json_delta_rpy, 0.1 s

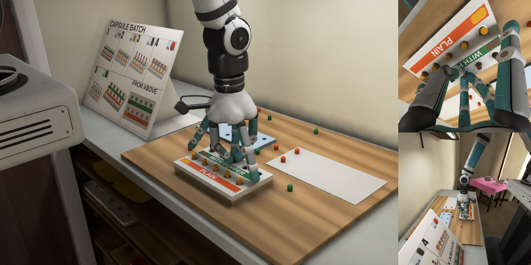R 491 -22 51, 0 0 -100, 100 0 0, 4, tips 0 -10 146, 100 -33 140, 6 8 146, -6 8 147, -95 -31 143. Base. Camera 2 -589 451, 53 74 -41, 79 -61 -8

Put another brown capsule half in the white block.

{"arm": {"grip": 0.00, "thumb": {"thumb_x": 0.0, "thumb_y": -2.9, "thumb_z": 1.7}, "middle": {"middle_x": 2.3, "middle_y": 1.6, "middle_z": 1.5}, "ring": {"ring_x": -2.0, "ring_y": 2.0, "ring_z": 1.5}, "little": {"little_x": -0.3, "little_y": -1.2, "little_z": -0.7}}}
